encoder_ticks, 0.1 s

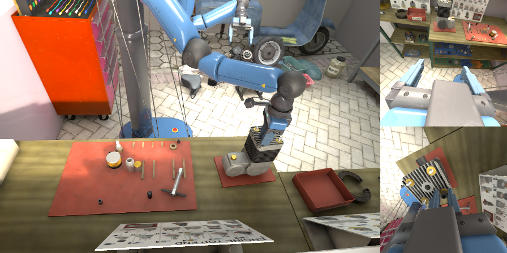R joints 14 47 57 0 -104 -34, 670 -367 238, 1 0 -100, 33 -94 0, 21. L joints 30 -6 126 63 -111 -68, 408 189 277, 33 -77 -54, -92 -39 0, 94. Torso joints 775. Base. Camera 612 -946 803, -24 65 -72, 90 43 8
2213,2583,2699,2051,865,1664,21,2388,1979,3477,2765,788,1278,94,775,0,0,2048

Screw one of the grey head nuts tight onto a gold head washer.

2211,2588,2688,2047,866,1369,21,2388,1979,3477,2765,788,1279,94,775,0,0,2048
